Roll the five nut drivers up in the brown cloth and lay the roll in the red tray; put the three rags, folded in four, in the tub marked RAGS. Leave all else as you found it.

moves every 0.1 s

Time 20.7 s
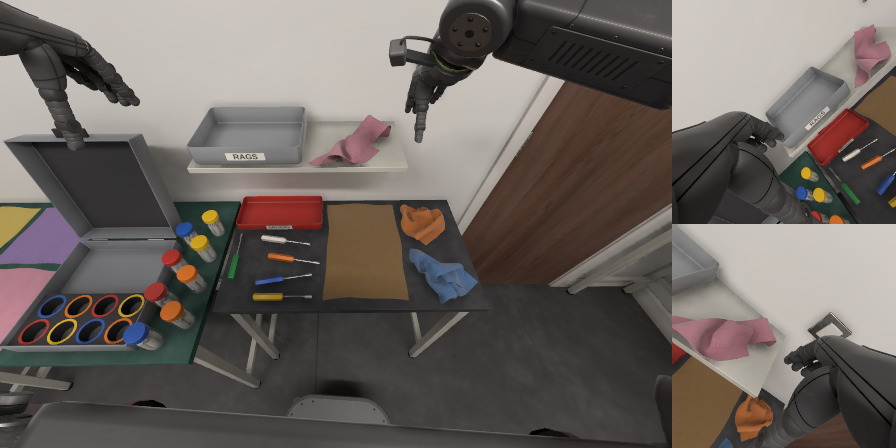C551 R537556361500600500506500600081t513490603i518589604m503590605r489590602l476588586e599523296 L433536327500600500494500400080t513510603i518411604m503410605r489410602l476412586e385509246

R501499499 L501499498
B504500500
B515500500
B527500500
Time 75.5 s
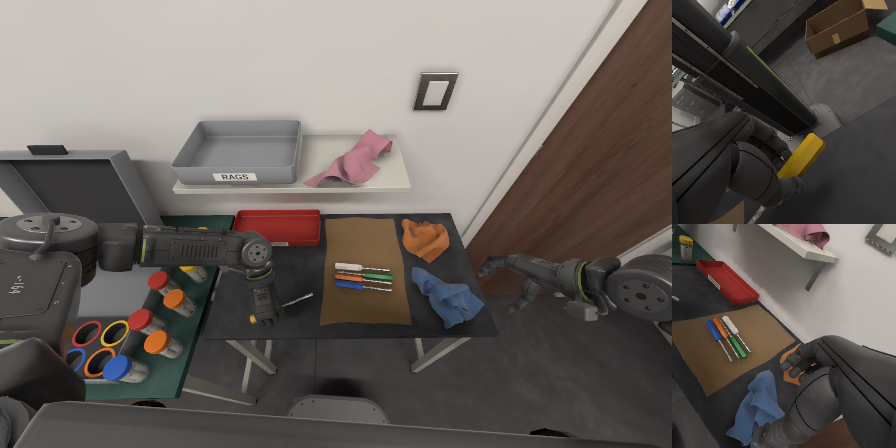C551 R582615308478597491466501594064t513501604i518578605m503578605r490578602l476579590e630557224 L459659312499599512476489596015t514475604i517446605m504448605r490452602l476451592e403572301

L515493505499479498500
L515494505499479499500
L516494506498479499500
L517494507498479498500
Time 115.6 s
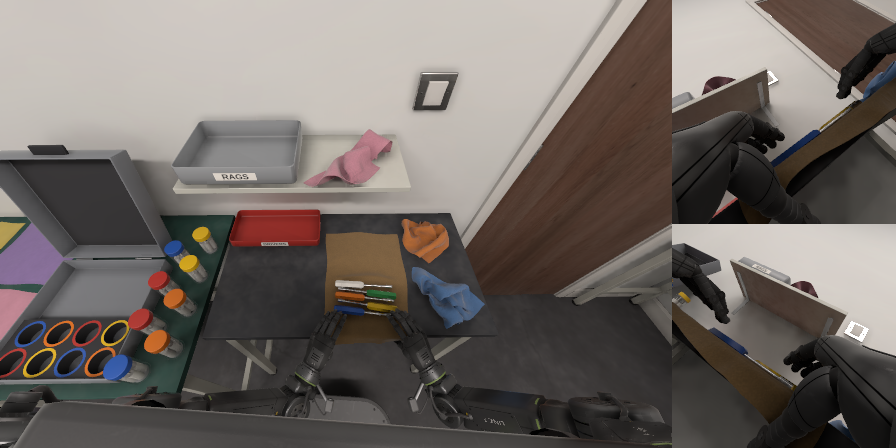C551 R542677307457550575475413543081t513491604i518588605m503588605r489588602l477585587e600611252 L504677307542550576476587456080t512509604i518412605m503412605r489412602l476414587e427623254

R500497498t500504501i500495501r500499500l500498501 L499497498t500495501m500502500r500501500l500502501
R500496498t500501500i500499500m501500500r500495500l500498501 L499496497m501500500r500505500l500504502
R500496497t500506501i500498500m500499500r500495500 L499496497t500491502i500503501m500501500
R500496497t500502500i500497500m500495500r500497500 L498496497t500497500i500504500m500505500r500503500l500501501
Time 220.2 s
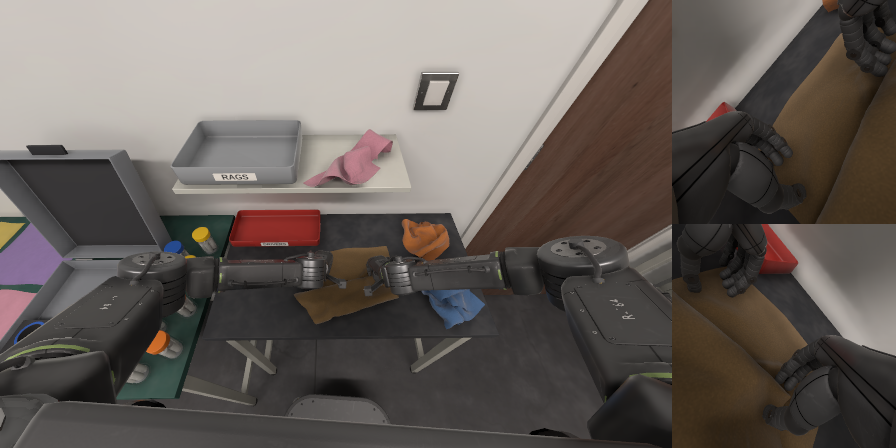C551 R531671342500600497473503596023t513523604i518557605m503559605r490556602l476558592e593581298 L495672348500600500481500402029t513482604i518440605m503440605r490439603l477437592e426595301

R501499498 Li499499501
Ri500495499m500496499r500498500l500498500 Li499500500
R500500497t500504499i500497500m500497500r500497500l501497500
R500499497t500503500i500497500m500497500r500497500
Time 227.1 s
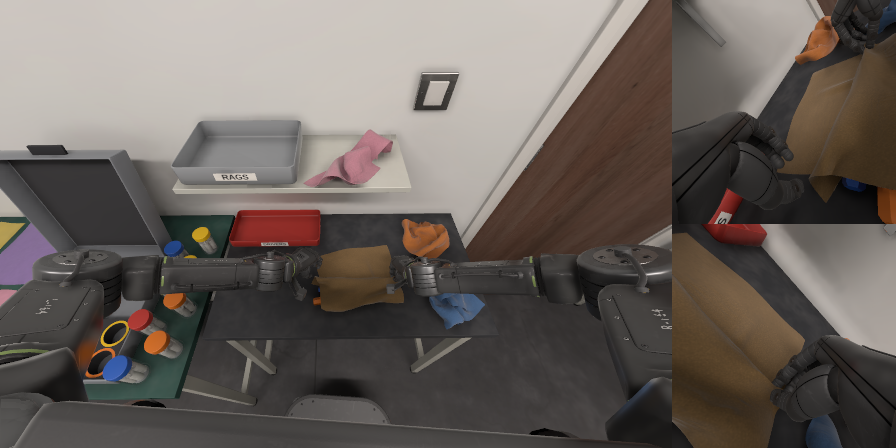C551 R547670342501600497485503599000t514537602i518547605m503545604r490542602l476544592e602577292 L485662343511599512441516421019t513476604i517444605m503444605r490445603l477444592e405585295

L482498481507520495500t500498500m500504500
L485499481506520495500t500500502i500503501m500504501r500503500l500503500
L489500481505519494500t500498501m500503500
L491501481505519493500t500498500i500502500m500501500r500502500l500502500
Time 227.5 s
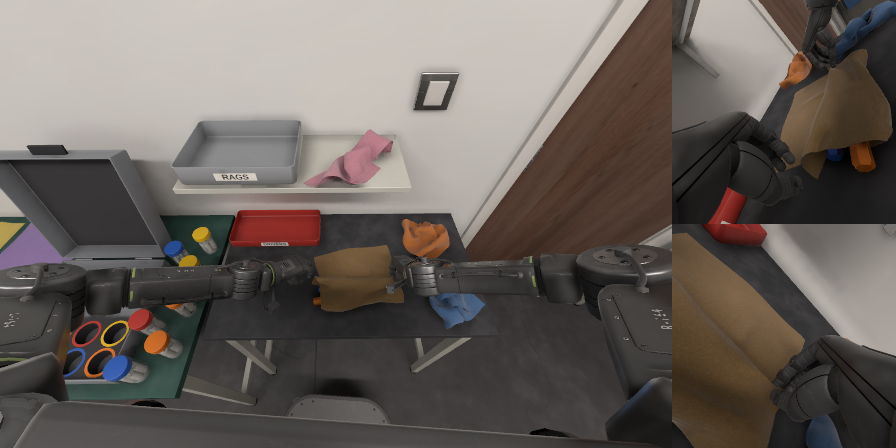C551 R547670342501600497485503599000t514537602i518547605m503545604r490542602l476544592e602577292 L479661337521596516425526439012t513473605i517448606m503448605r490449603l477447592e397584288

L493503480504519493500t500498500i500502500m500502500
L494506479504520492500t500496499i500503499m500501500r500502500l500502500
L495507479503520492500t501490497i500506498m500503499
L495509480503520492500t500496500i500504500m500504500r500504500l500504500
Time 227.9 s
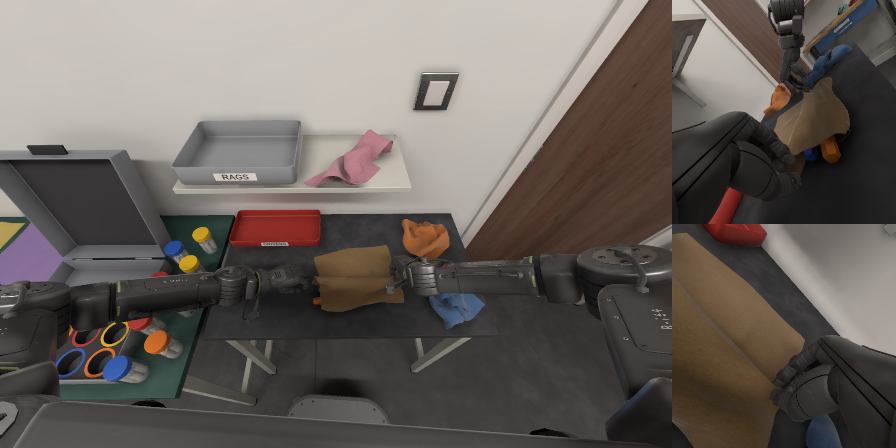C551 R547670342501600497485503599000t514537602i518547605m503545604r490542602l476544592e602577292 L478663330534593514416537461005t513469604i517452605m503450605r490451603l477449592e394586282

L495509483503519492500i500503501m500505500r500506500l500506500
L496510487503518492500t499501502i500502501r500506499l500506500e507514495
L498510492503514494500t499498501i500504500m500505500r500505499
L500511495502508496500t500496500i500504500m500504500
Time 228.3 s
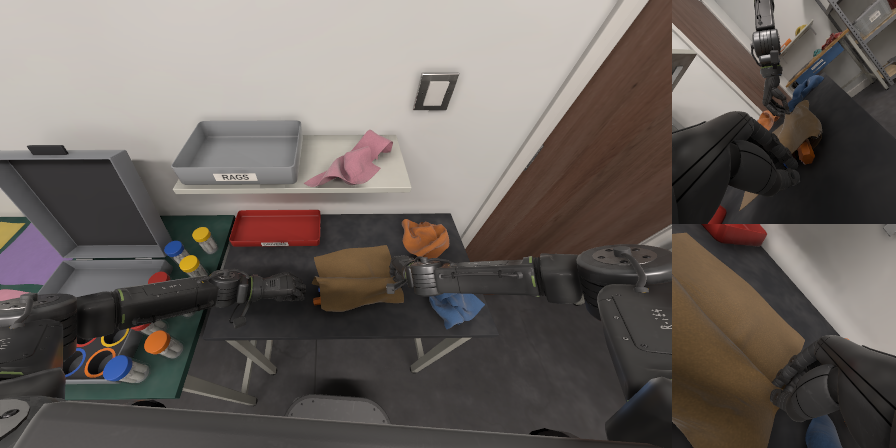C551 R547670342501600497485503599000t514537602i518547605m503545604r490542602l476544592e602578292 L476666325545589509413546482000t513467605i517456606m503455605r490457602l477455592e396590280

L501512498t501494498i500504499m500502500
L502513499500501500500t502486495i499509497m500504499
L502509499t501489496i499507497
Lt501495499i500502500m500501500
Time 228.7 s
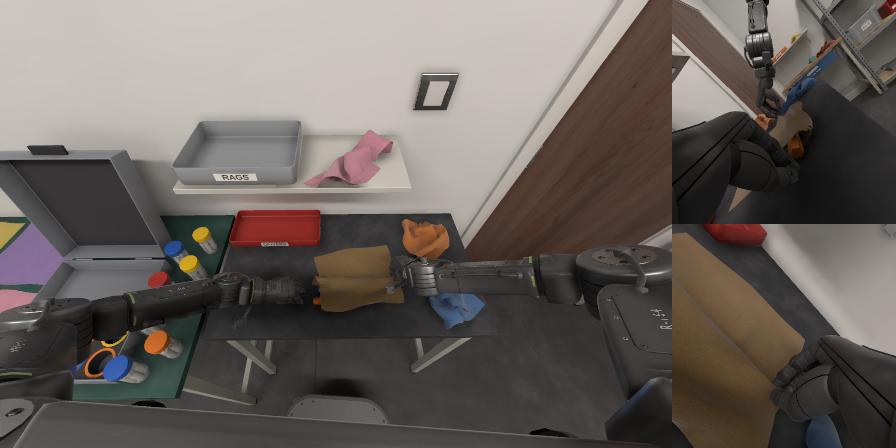C551 R547670342501600497485503599000t514537602i518547605m503545604r490542602l476544592e602578292 L477670324546588508413547485000t512464604i517458605m503458605r490458602l477456592e398594280

Lt501497499
L500500499
Lt501497499i500501500
Lt501496499
hold
Lm500501499
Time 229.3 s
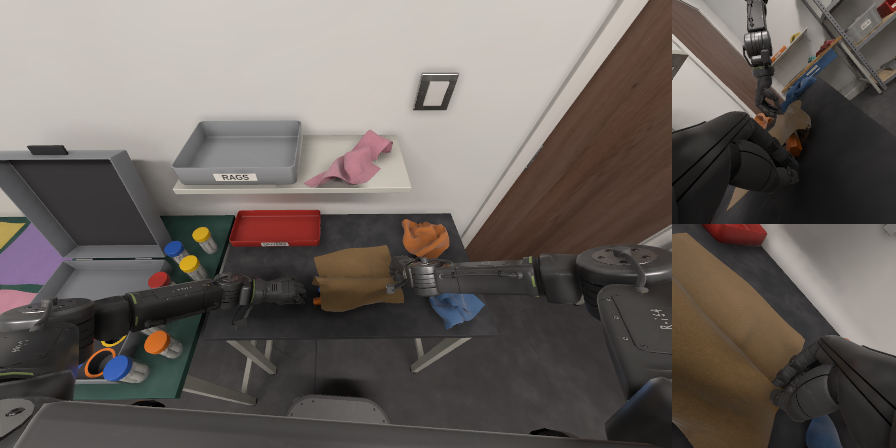C551 R547670342501600497485503599000t514537602i518547605m503545604r490542602l476544592e602578292 L477671324546588508413547485000t512465605i518457606m503458605r490458602l477456592e399594280

hold
hold
Lt501496499
hold
Li500503499
Lt501496499
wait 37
L503499500
L506499500
L509499501
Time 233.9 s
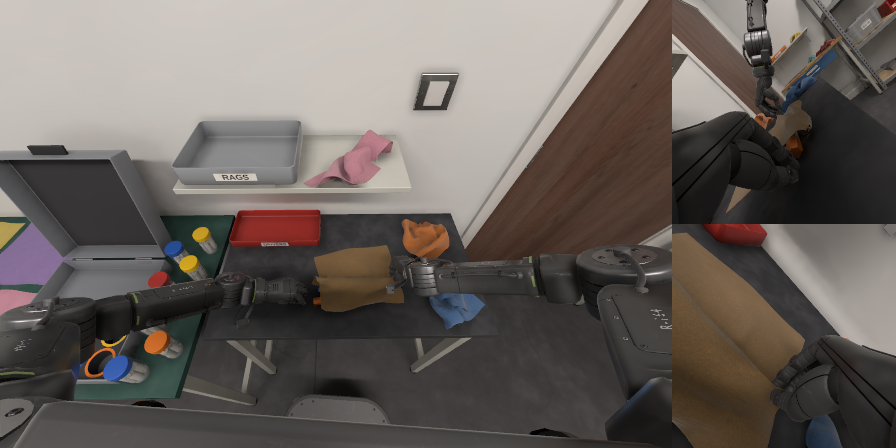C551 R547670342501600497485503599000t514537602i518547605m503545604r490542602l476544592e602578292 L478671325546588508413547485000t512464605i518457606m503458605r490458602l477456592e399594280

L510499501
L510500501
L509500501
L509499501
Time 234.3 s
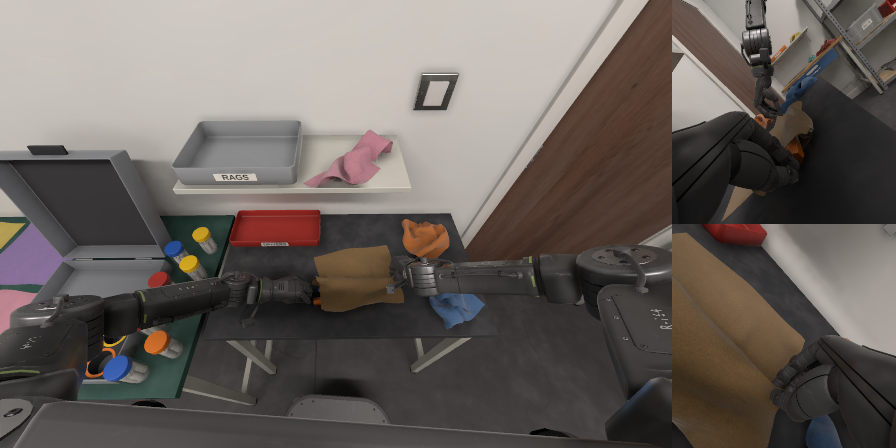C551 R547670342501600497485503599000t514537602i518547605m503545604r490542602l476544592e602578292 L481671325546588508413547485000t512464605i518457606m503458605r490458602l477456592e401595281

L509499501
L509499501
L509499501
L509499500
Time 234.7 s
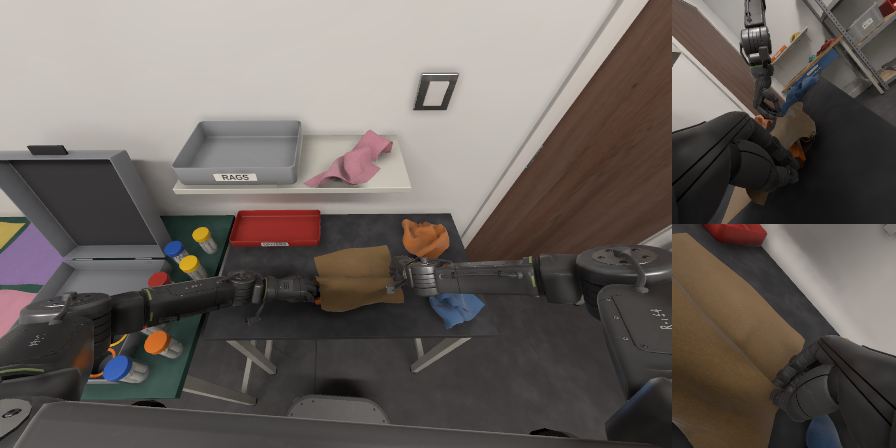C551 R547670342501600497485503599000t514537602i518547605m503545604r490542602l476544592e602578292 L485671326546588508413547485000t512464605i518457606m503458605r490458602l477456592e402596283

L509500500
L509500500
L510499501
L510499501
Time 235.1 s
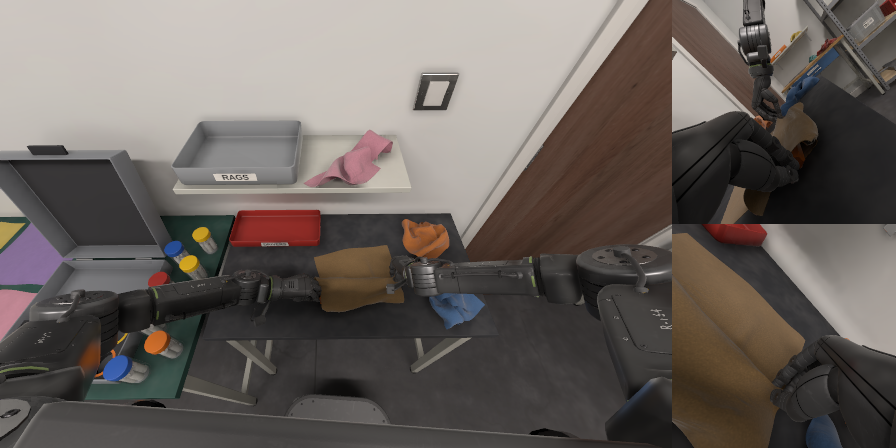C551 R547670342501600497485503599000t514537602i518547605m503545604r490542602l476544592e602578292 L488671326546588508413547485000t512464605i518457606m503458605r490458602l477456592e404597284

L509499501
L509500501t502487495i499509497m501503499r500504500l500505500
L509500501t503480491i498513495m501505498
L509499501t503478490i498513494m501506497
